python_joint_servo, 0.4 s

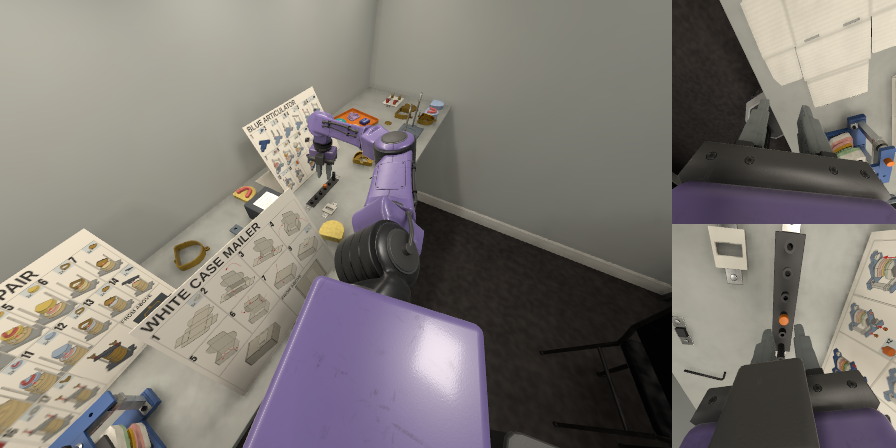R joints 127 93 40 60 -57 -92 -97, 348 -736 83, 0 0 -100, 100 4 0, 28. L joints 79 91 103 120 -52 -112 -68, 401 400 181, 0 0 -100, 72 -69 0, 39. Torso joints 812. Base. Head -71 52. Camera 74 -71 671, 20 -59 -79, -95 -32 0
right.servo_j([2.211, 1.619, 0.694, 1.050, -0.993, -1.612, -1.697])
right.gripper.move(0.028)
left.servo_j([1.378, 1.590, 1.798, 2.093, -0.909, -1.952, -1.191])
left.gripper.move(0.039)
torso.move(0.812)
base.move(0.000, 0.000, 0.000)
head.move(-1.246, 0.904)

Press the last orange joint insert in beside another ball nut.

right.servo_j([2.149, 1.568, 0.613, 1.015, -0.929, -1.486, -1.769])
left.servo_j([1.378, 1.589, 1.798, 2.092, -0.909, -1.953, -1.190])
head.move(-1.243, 0.904)
